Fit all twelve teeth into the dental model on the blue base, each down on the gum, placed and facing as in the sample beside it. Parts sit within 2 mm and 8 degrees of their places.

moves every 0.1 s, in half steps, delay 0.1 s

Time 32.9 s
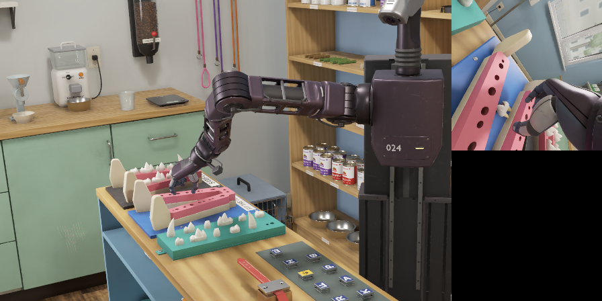C517 R463667709494590543401500487027t512512605i512567605m505537562r492534555l482533550e502584647

R502520494506480500500e492502527
R502510496e494496520
Re497496514
hold
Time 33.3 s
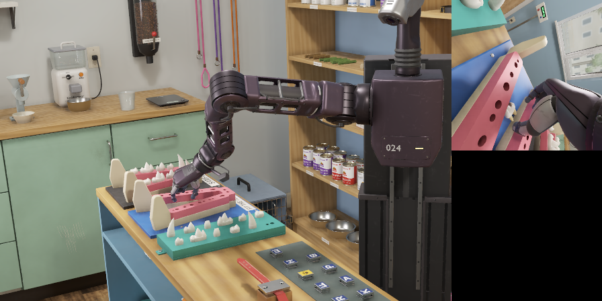C517 R463671708485588546405500469027t512512605i512567605m505537562r492534555l482533550e500585652

hold
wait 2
R502510498
R502522498500498500500e492510521
R502530500e492508527
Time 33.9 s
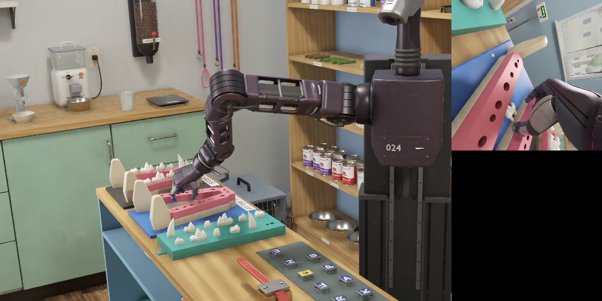C517 R463672708485588546405500469027t512512605i512567605m505537562r492534555l482533550e500584653

R500528500e492508527
R500522498e494508522
R502516498e494506520
R504510498e497502514
